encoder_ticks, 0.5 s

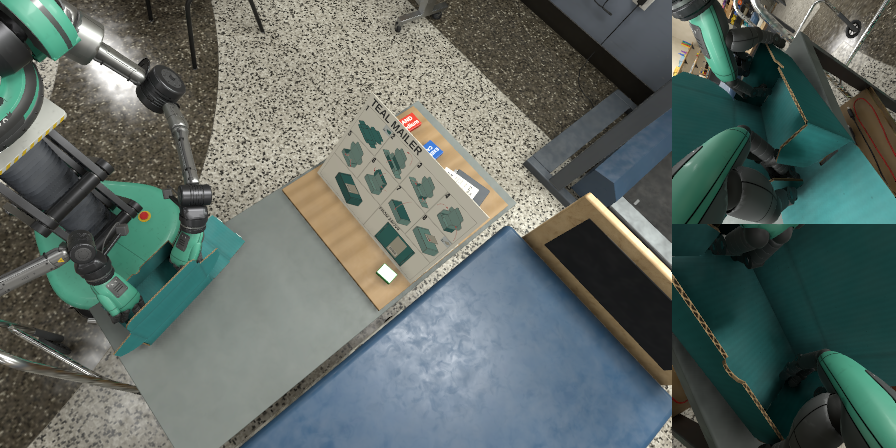R joints 58 41 -74 111 23 -94 53, 472 -163 35, -12 -41 -90, 99 4 -15, 74, tips 15 3 124, 24 92 126, 7 91 125, -10 40 66, -21 39 60. L joints 44 24 -46 86 63 -59 -65, 549 22 21, 38 -3 -92, 3 100 -2, 0, tips 15 -38 124, 25 -49 125, 7 -51 124, -10 -42 56, -22 -42 51. Torso joints 238. Base. Camera 910 -120 1141, -11 37 -92, 84 53 12
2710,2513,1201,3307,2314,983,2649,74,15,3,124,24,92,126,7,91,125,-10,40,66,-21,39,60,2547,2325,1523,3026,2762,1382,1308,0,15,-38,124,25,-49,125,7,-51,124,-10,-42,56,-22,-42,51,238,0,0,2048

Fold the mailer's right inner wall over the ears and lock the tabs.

2701,2515,1203,3287,2317,992,2655,73,15,2,124,24,91,126,2,87,125,-9,41,66,-21,39,60,2548,2319,1517,2999,2760,1381,1294,0,19,-66,111,19,-36,119,5,-40,118,-10,-42,56,-21,-42,51,238,0,0,2048
